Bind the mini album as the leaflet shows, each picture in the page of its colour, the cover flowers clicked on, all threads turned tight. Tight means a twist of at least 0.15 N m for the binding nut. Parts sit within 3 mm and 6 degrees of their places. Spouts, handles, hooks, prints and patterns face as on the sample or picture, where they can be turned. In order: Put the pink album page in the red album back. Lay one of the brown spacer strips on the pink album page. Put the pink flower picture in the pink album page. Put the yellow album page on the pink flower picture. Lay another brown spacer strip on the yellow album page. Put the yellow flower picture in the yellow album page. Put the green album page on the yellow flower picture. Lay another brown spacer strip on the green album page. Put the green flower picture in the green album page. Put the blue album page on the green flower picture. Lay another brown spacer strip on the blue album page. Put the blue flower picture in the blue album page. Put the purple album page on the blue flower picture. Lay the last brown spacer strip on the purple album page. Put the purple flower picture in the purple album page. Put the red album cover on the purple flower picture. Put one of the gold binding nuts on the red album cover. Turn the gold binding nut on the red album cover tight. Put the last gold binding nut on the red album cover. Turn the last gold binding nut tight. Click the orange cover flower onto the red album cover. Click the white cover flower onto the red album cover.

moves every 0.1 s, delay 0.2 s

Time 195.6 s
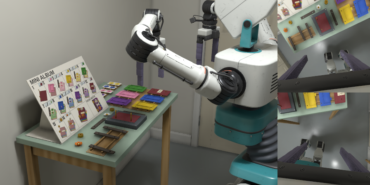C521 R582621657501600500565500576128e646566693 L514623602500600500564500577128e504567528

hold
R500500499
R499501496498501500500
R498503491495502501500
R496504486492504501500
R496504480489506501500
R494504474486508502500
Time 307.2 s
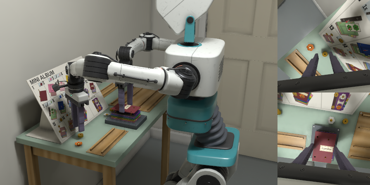C521 R486668632500600500539500592078e511604703 L437674589500600500441500580041e468584524

Re500498499
hold
hold
hold
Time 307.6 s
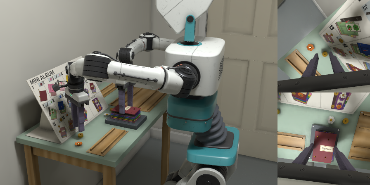C521 R486670632500600500539500592078e511604703 L437674589500600500441500580041e468584524

hold
hold
R500504500
R500507500500500500510
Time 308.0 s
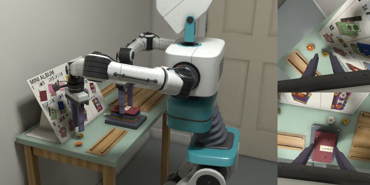C521 R486670632500600500539500592078e511603703 L437674589500600500441500580041e468584524

R500505500500500500509
hold
hold
hold
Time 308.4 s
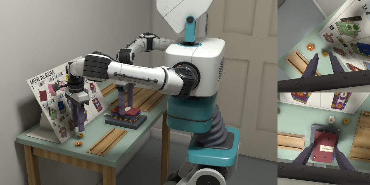C521 R486671632500600500539500592078e511604703 L437673589500600500441500580041e468584524

R500500500
R500499500 L500500500500499500500
R500494501 L500501500500498500500
R500489503500499500500 L501502501500496500500
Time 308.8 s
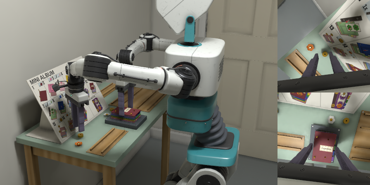C521 R486672632500600500539500592087e511605703 L437674589500600500440500580041e468584524

R498485511500494500500 L501504503500492500500
R496485520500489500460 L501506504500489500500
R496492527500485500460 L502506504500488500500
R496499532500483500460 L502506503500488500500
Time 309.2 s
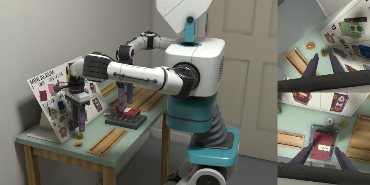C521 R486667635500600500533500594087e512603705 L437675590500600500433500574041e467585525

R495501534501482500460 L501505503500491500500
R495501533501482500481 L501503502500494500500
R495501533501482500500
R495502533500482500500 L500500500
